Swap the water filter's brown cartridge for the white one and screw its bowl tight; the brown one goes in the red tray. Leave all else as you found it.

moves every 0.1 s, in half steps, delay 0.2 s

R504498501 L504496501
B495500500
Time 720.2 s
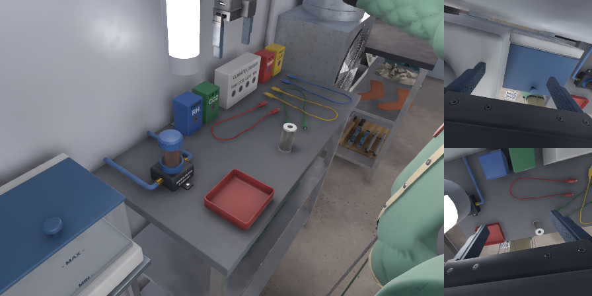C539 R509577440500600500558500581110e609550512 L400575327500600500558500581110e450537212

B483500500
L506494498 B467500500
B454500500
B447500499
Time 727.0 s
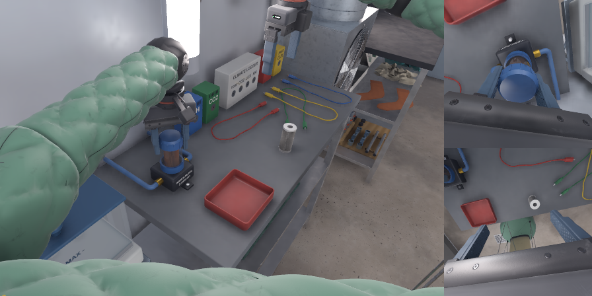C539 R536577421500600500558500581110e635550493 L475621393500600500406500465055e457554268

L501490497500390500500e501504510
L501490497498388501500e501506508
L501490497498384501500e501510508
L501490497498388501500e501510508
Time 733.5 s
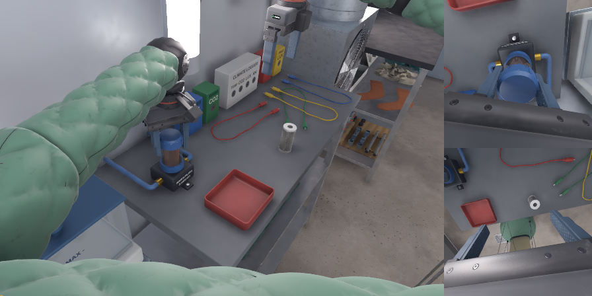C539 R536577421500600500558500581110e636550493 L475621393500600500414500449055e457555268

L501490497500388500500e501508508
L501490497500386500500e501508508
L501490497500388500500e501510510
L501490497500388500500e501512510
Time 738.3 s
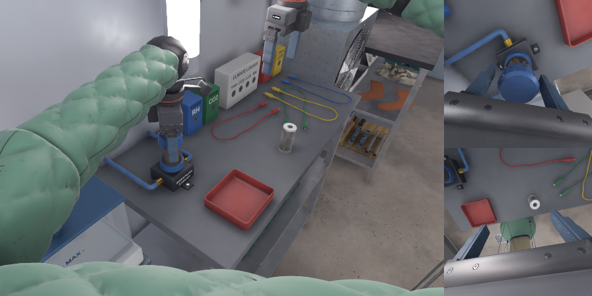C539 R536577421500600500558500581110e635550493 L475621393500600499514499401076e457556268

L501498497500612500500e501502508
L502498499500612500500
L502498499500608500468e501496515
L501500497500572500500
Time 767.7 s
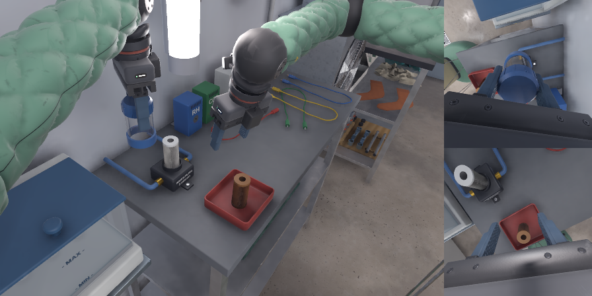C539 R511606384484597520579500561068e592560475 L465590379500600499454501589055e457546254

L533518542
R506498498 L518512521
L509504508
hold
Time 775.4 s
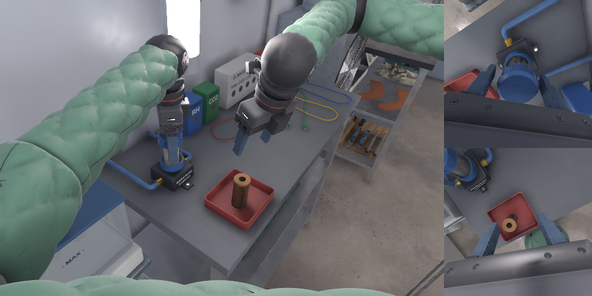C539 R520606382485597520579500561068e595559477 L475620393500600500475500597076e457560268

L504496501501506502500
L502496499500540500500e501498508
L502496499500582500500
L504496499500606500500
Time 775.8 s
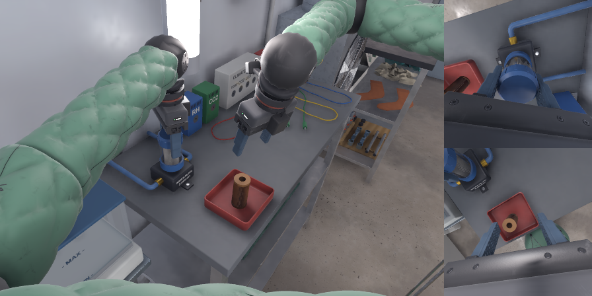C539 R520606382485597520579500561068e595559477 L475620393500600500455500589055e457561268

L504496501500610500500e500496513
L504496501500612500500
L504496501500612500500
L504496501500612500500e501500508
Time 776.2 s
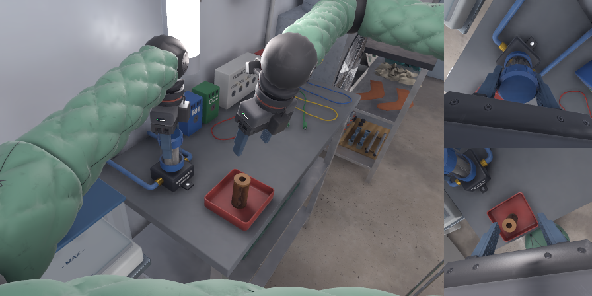C539 R520607382485597520580500561068e595559477 L475620393500600500522500598055e457559268

L504496501500614500500
L504496501500612500500e501498508
L504496501500612500500
L504496501500612500500e500496513
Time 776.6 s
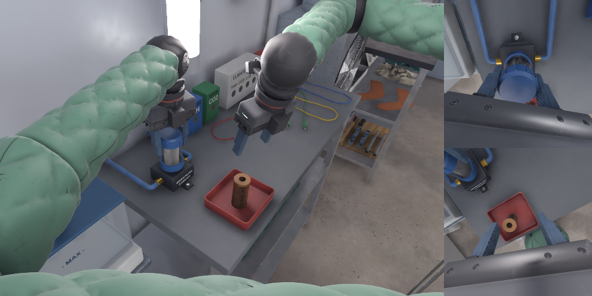C539 R520606382485597520579500561068e595559477 L475620393500600500586500551055e457558268

L504496501499614498500
L504496501499612498500
L504496501499614498500e501500508
L504496501499612498500
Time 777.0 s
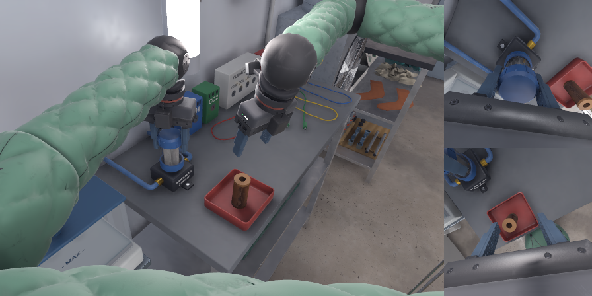C539 R520607382485597520579500561068e595560477 L475620393500600500596500473055e457556268

L504496501499610498500e501500508
L504496501499614498500
L504496501499612498500e501498515
L504496499499614498500
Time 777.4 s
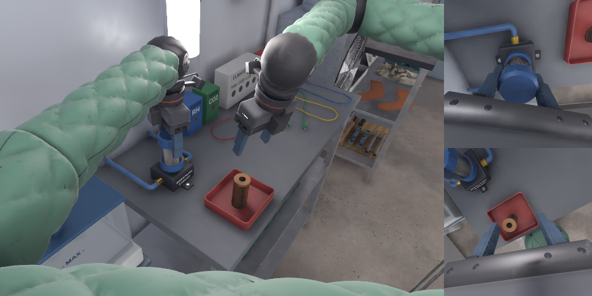C539 R520606382485597520579500561068e595559477 L475620393500600500546500411055e457555268

L504496499498614501500
L504496499498612501500e501502510
L504496501500612500500
L504496501500610500500e501494515
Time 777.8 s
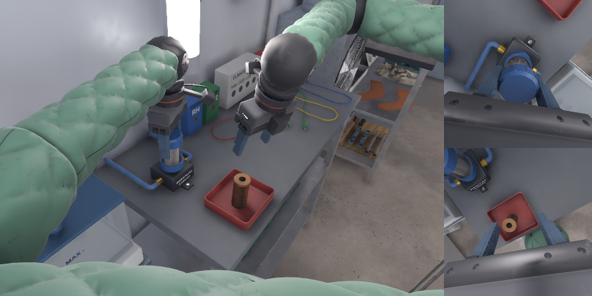C539 R520606382485597520580500561068e595559477 L475621393500600500467500406055e457554268

L504496501500598500500
L504496501500560500500
hold
hold
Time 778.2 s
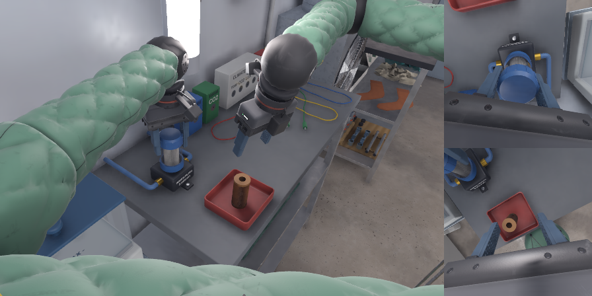C539 R520607381485597520579500561068e595559477 L475621393500600500410500456055e457553269

L504496499500500500520
hold
hold
L503496501
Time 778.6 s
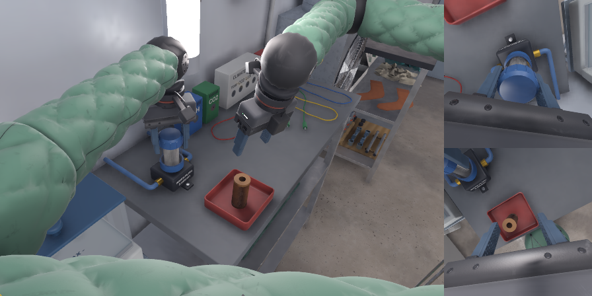C539 R520606382485597520579500561068e595559477 L475621393500600500406500465055e457553269

hold
L502498499500472500500
L502498499500430500500
L502496499499400503500e501510508
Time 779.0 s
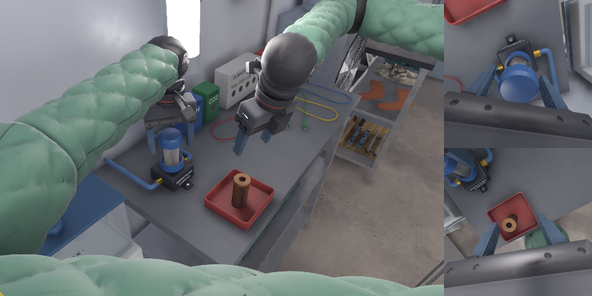C539 R520606382485597520579500561068e595559477 L476620393500600500406500465075e457553269

L502496499499388503500
L503496501500388500500e501506508
L504498501500388500500
L502496499500390500500
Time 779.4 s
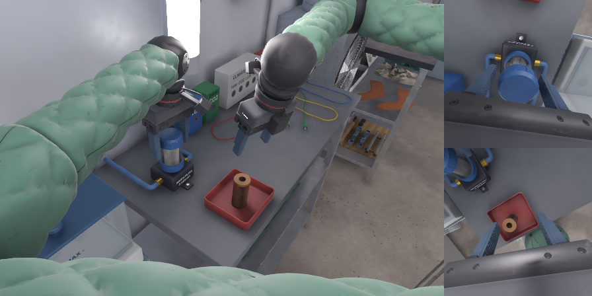C539 R520606382485597520580500561068e595559477 L475620393500600500436500423075e457554269

L504498499500388500500e501512510
L502496499500386500500
L503496501498390501500
L503498501498388501500e501512510
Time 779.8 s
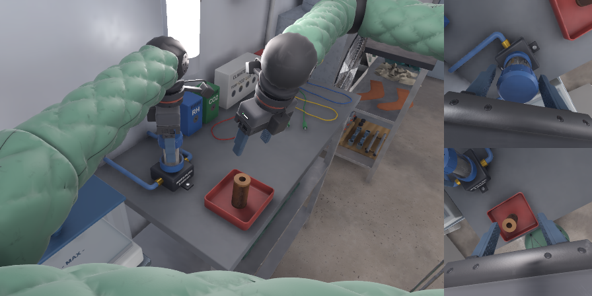C539 R520606382485597520579500561068e595559477 L476621393500600500513500401075e457555268

L504498501500388500500
L502496499501386502500e501510510
L502498499501388502500
L503496501500386500500e501508508
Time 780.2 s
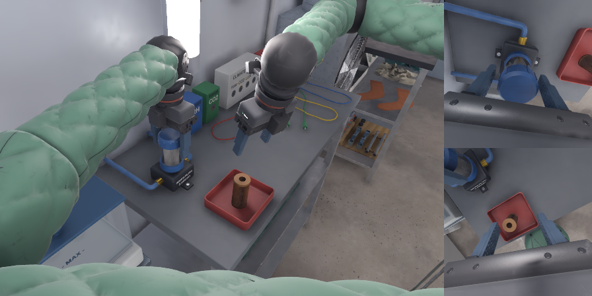C539 R520606382485597520579500561068e595559477 L476620393500600500581499441075e457556268

L504496499500388500500
L502496499500386500500
L502498499500388500500e502514512
L502498499500386500500
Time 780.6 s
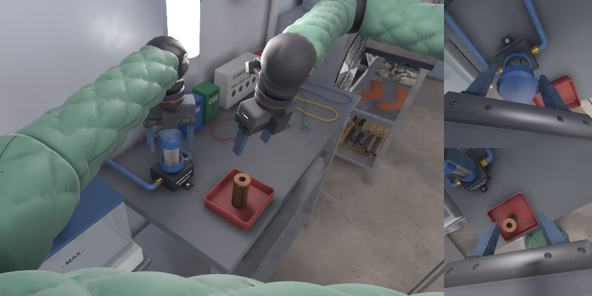C539 R520606382485597520579500561068e595559477 L476620393500600500596500528075e457557268

L504496501500388500500
L504498501500388500500e501512510
L503498501500388500500
L502496499500390500500
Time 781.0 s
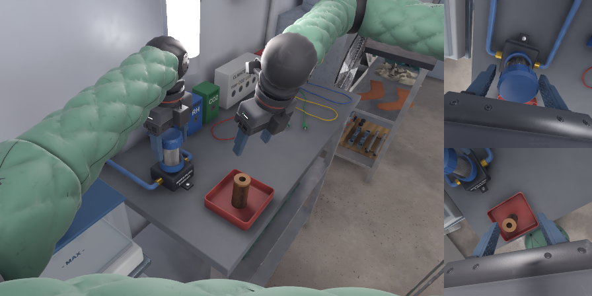C539 R520606382485597520579500561068e595559477 L476620393500600500545500589075e457559268

L504496499500394500469e502512512
L502496499500426500500
hold
L502498499500494500500
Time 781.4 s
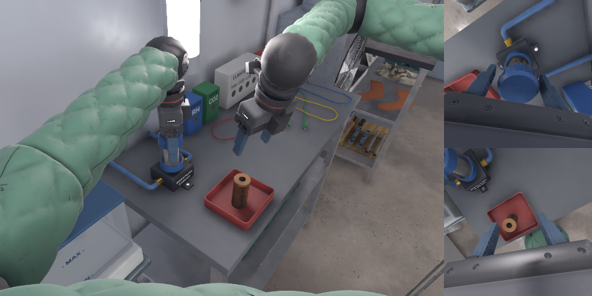C539 R520607382485597520579500561068e595559477 L476621393500600500468500595070e457560268

L502498499500502500500
L502498499500536500500
L502498499500578500500
L502498499500604500500e501496508
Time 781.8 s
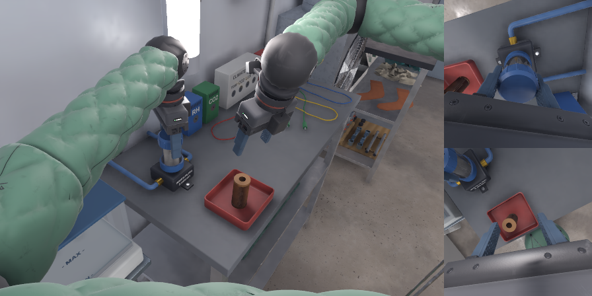C539 R520606382485597520579500561068e595559477 L476620393500600500455500589056e457560268

L502498499500612500500
L502498499500612500500
L503498501500612500500e500498513
L503498501500614500500
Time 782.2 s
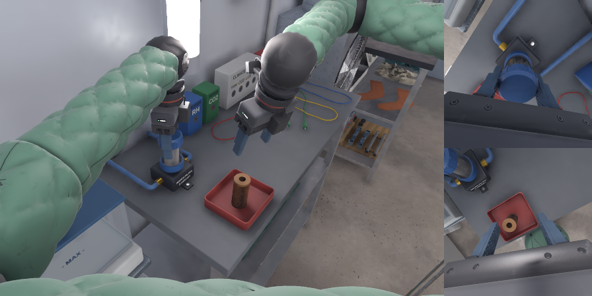C539 R520606382485597520579500561068e595558477 L476621393500600500509500600056e457559268

L503498501500612500500
L503498501500612500500e501500508
L503498501500612500500
L503498501500614500500e501498508
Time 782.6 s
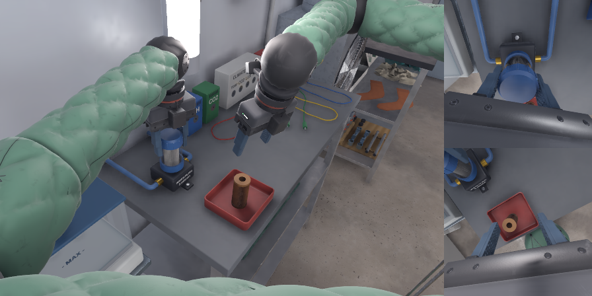C539 R520606382485597520579500561068e595559477 L476621393500600500585500553056e457558268

L503498501500614500500
L504498501499612498500e500496513
L504498501499612498500
L504498501499614498500
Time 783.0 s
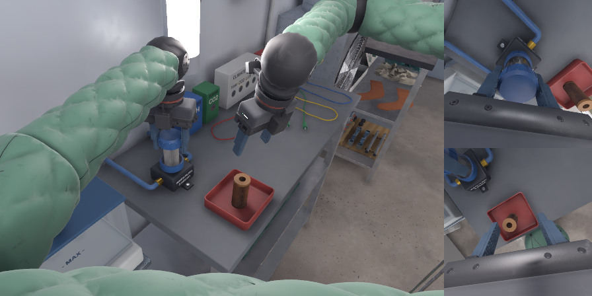C539 R520606382485597520579500561068e595558477 L475621393500600500597500474056e457556268

L504498501499614498500e501500508
L504498501499614498500
L504498501500614500500
L504498501500614500500e501500515
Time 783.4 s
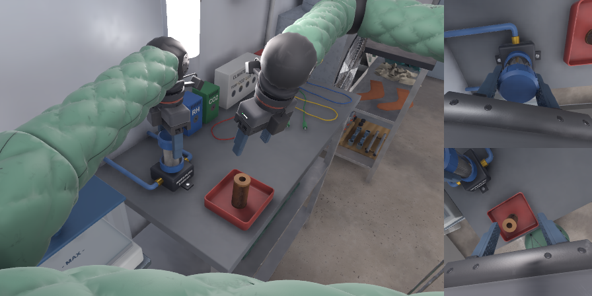C539 R520606382485597520579500561068e595559477 L475621393500600500548500412056e457555268

L504498501500614500500
L504498501500612500500
L504498499500610500500e501504510
L504498499500612500500
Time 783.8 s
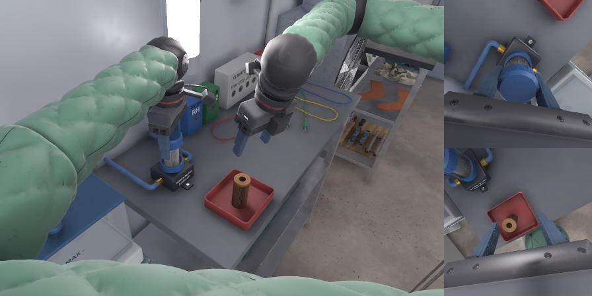C539 R520607382485597520579500561068e595560477 L475621393500600500478500402056e457554268

L504498499500602500500
L504498499500564500500
L504498499500524500500
hold
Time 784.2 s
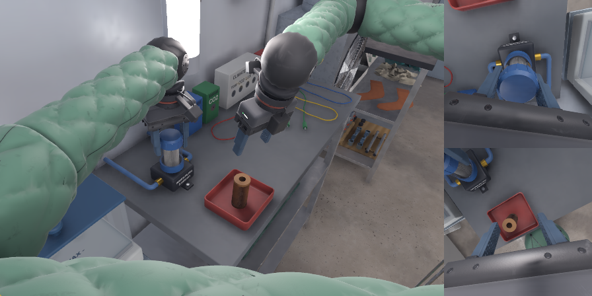C539 R520606382485597520580500561068e595559477 L475621393500600500415500448056e457554268

hold
L504498499500500500520
hold
hold
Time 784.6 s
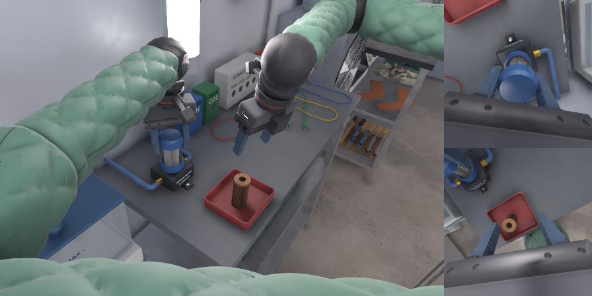C539 R520606382485597520580500561068e595559477 L475621393500600500406500465056e457554268

hold
L503496501500492500500e501496515
L503496501500456500500
L503496501500416500500
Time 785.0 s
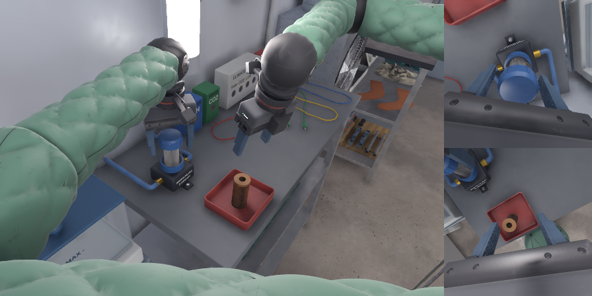C539 R520606382485597520579500561068e595559477 L476621393500600500406500466076e457554268

L502496499500394500500
L502496499498390501500e501512510
L502498499498388501500
L504496501499388503500e501508508
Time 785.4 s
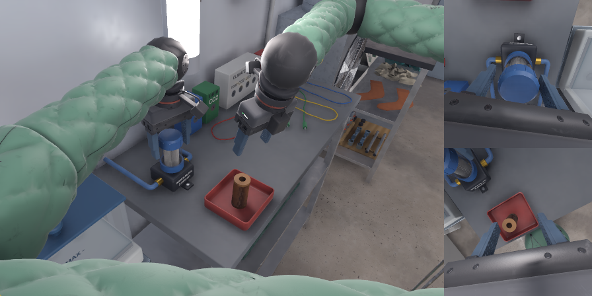C539 R520606382485597520579500561068e595559477 L476621393501600500434500425076e457554268

L504500499501388502500
L503496501500390500500e501508508
L502496499500390500500
L503496501500390500500
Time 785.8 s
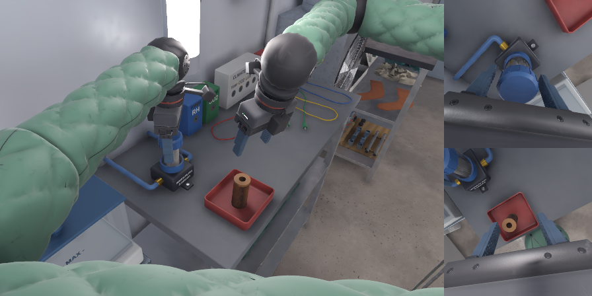C539 R520607382485597520579500561068e595559477 L476621393500600500510500400076e457555268

L503498501500388500500e501512510
L502498499500388500500
L502496499498388501500
L504498499498388501500e501514510
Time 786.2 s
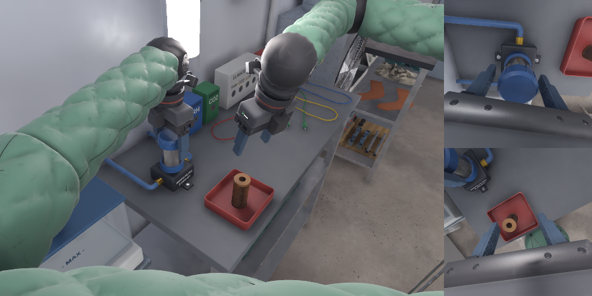C539 R520606382485597520580500561068e595559477 L476621393500600500572500430076e457556268

L503496501500388500500
L503496501501388502500e501510510
L502498499501390502500
L504496499500390500500e501508510
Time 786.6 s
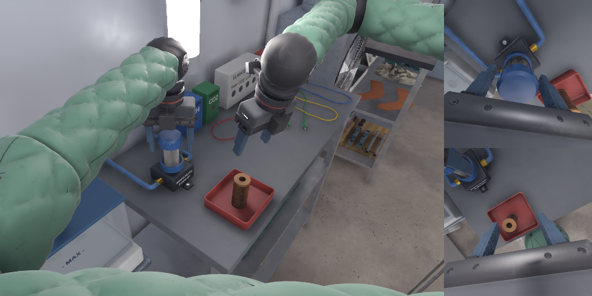C539 R520607382485597520579500561068e595559477 L476621393500600499600500504076e457558268

L504496499500390500500
L503496501500388500500
L503498501500390500500e502514512
L502498499500388500500
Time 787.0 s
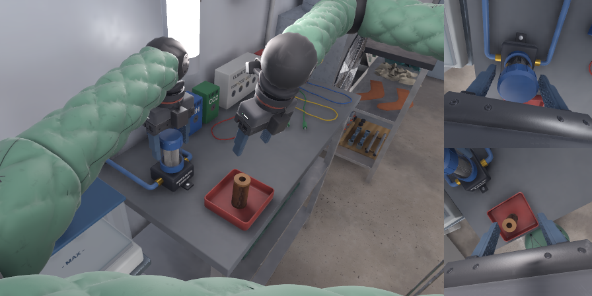C539 R520606382485597520579500561068e595559477 L476621393500600500566500575076e457558268

L504496499500392500500
L504498499500404500469e502514506
L503496501500444500500
hold
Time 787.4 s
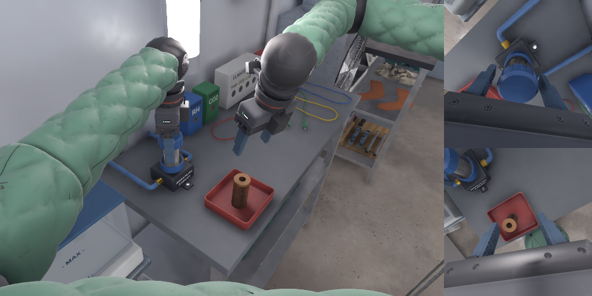C539 R520606382485597520579500561068e595559477 L476621393500600500482500598076e457561268

hold
L502498499
hold
L502498499501514502500
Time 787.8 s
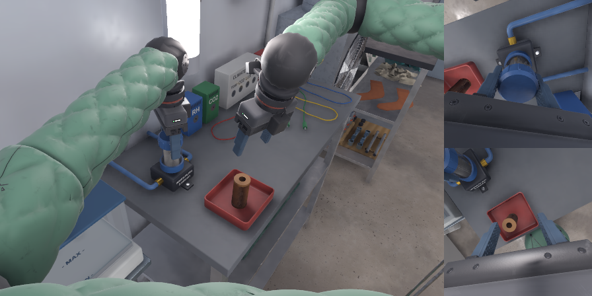C539 R520606382485597520579500561068e595559477 L476621393501600500458500591055e457561268

L502498499501552502500
L502498499500588500500e500496513
L502498499500606500500
L502498499500610500500
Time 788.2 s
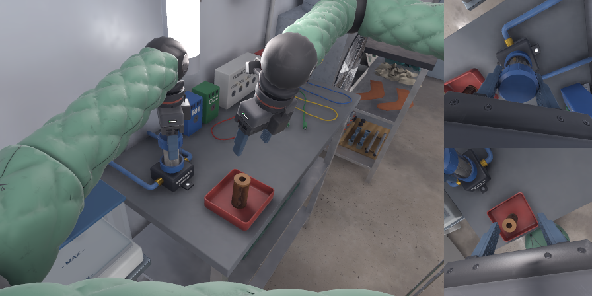C539 R520606382485597520580500561068e595559477 L476621393500600500482500598055e457561268

L503498501500610500500e501500508
L503498501500610500500
L503498501500610500500e500496513
L503498501500614500500
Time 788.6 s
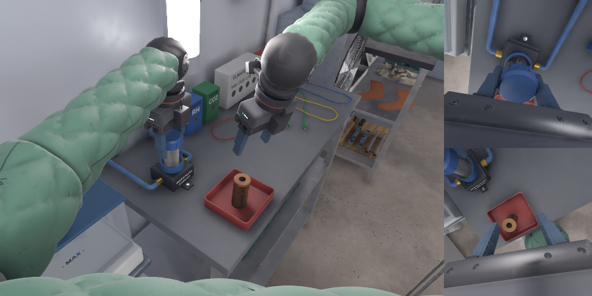C539 R520606382485597520579500561068e595559477 L476621393500600499557500582055e457559268

L503498501500612500500e500498506
L503498501500612500500
L503498501499614498500
L504498501499614498500e501502508
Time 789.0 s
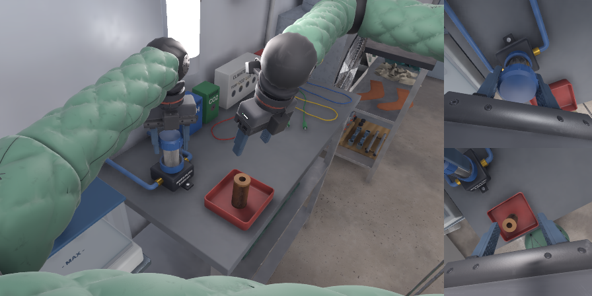C539 R520606382485597520579500561068e595559477 L475621393500600500599500516055e457557268

L504498501499612498500
L504498501499612498500e501498508
L504498501499610498500
L504498501499612498500
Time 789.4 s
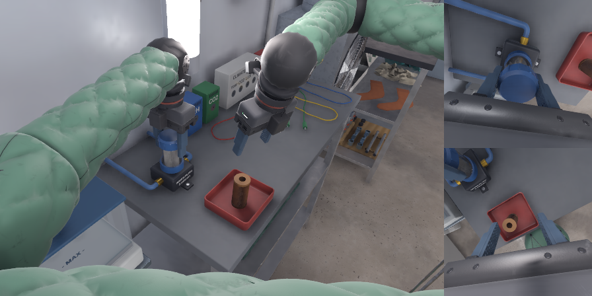C539 R520606382485597520579500561068e595559477 L475621393499600500584500446055e457556268

L504498501499610498500e501502515
L504498501499610498500
L504498501498610501500e501500515
L504498501498614501500
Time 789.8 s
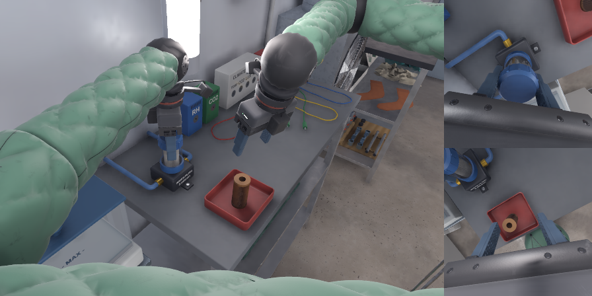C539 R520607382485597520580500561068e595559477 L475621393500600500510500401055e457555268

L504498501500614500500e501498515
L504498499500612500500
L504498499500610500500
L504498499500590500500e501500510
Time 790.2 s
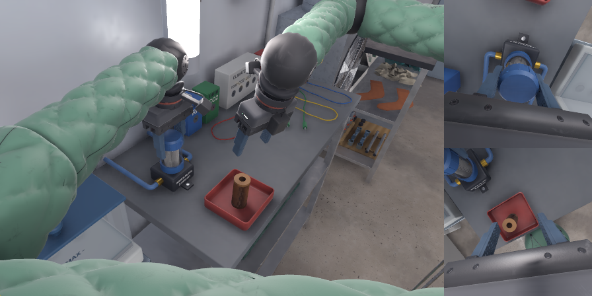C539 R520606382485597520579500561068e595559477 L475621393500600500443500418055e457554269

L504498499500550500500
hold
hold
hold
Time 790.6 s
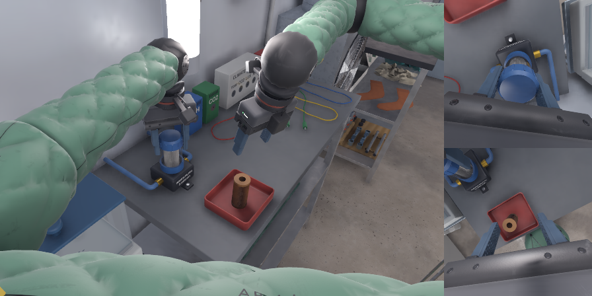C539 R520606382485597520580500561068e595558477 L475622393500600500407500464055e457552269

L504498501500504500523
hold
hold
hold
hold
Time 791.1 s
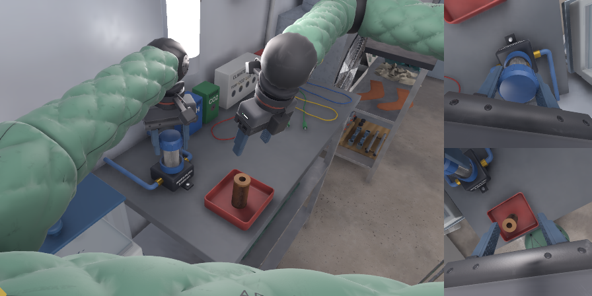C539 R520606382485597520579500561068e595559477 L475622393500600500407500464056e457552269

L502496499
L502490499
L502476499
L501454497500500500508
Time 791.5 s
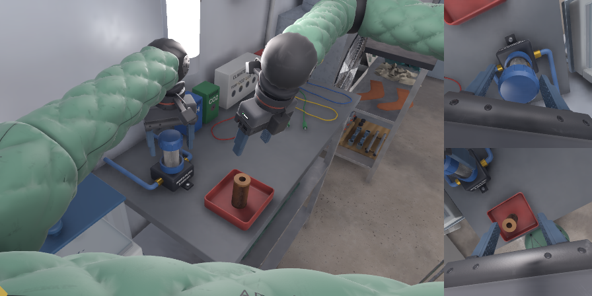C539 R520606382485597520579500561068e595559477 L476622393500600500406500465078e457553269

L500428494
L497414480500500500515
L490416457
L484430436500500500505e500474443
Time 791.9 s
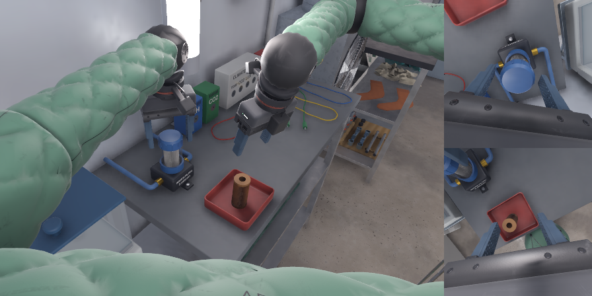C539 R520607382485597520579500561068e595559477 L475613392500600500406500466080e457549268

L480446422e501478430
L482462428
L486474446
L494484470
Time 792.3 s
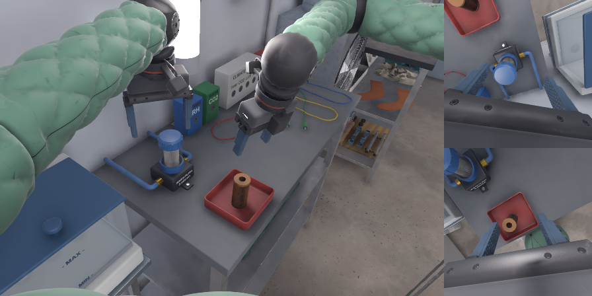C539 R520606382485597520579500561068e595559477 L473600383500600500406500466098e457542255

hold
L503496497498500501503
hold
L502496499
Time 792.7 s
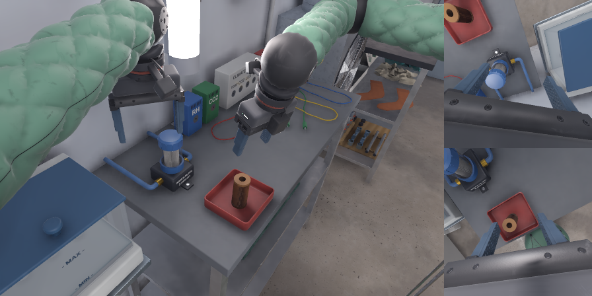C539 R520606382485597520580500561068e595559477 L470595372500600500406500466098e458541247

hold
hold
hold
hold
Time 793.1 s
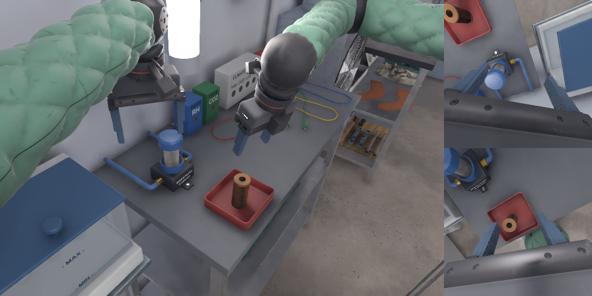C539 R520606382485597520579500561068e595559477 L470595372500600499406500466101e458541247

hold
hold
hold
hold
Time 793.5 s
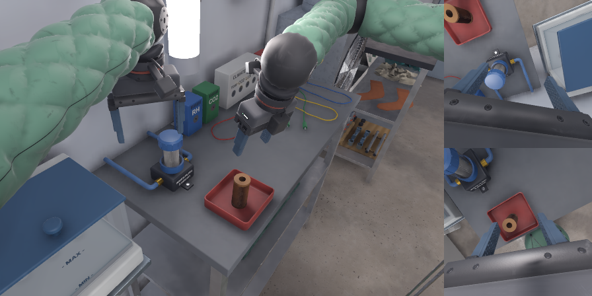C539 R520606382485597520579500561068e595559477 L470595372500600499406500466101e458541247

hold
hold
hold
hold
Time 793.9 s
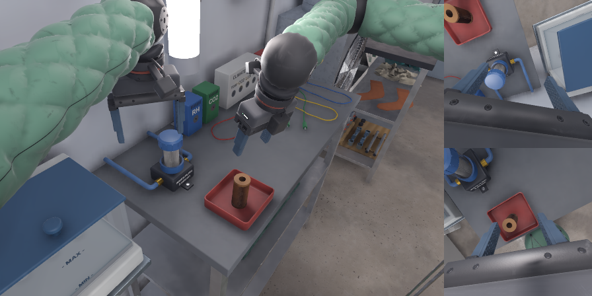C539 R520606382485597520579500561068e595559477 L470595372500600499406500466101e458541247

done
